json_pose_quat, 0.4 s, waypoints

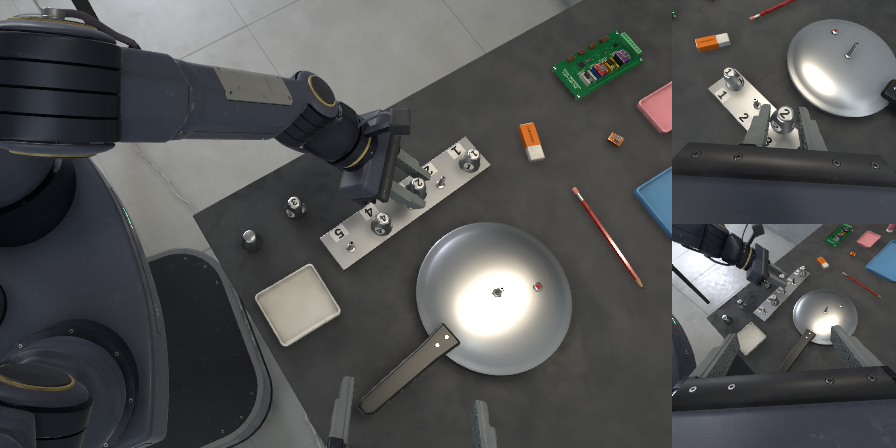R 403 -316 294, 40 65 -65, 84 -54 -3, 110. L 560 -60 80, 58 -41 -70, -57 -82 0, 31. Camera 325 -312 874, 13 29 -95, 92 -39 1
{"right": {"position": [0.403, -0.316, 0.294], "rotation": [0.213, -0.800, -0.429, -0.363], "gripper": 0.110}, "left": {"position": [0.560, -0.060, 0.080], "rotation": [0.116, 0.879, -0.278, 0.369], "gripper": 0.031}}

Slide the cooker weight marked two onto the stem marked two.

{"left": {"position": [0.615, -0.047, 0.064], "rotation": [0.116, 0.879, -0.278, 0.370], "gripper": 0.000}}
